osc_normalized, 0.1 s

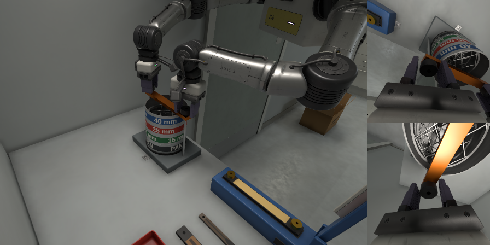R 634 51 229, -1 0 -100, 54 84 -1, 44. L 551 237 228, 0 0 -100, 68 -74 0, 44. Base. Camera 756 808 593, -27 -78 -56, -95 29 6

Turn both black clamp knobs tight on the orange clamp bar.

[-0.002, 0.002, 0.000, -0.001, 0.002, 0.329, 0.07, 0.000, 0.000, 0.000, 0.000, 0.001, 0.326, 0.06, 0.000, 0.000, 0.000]
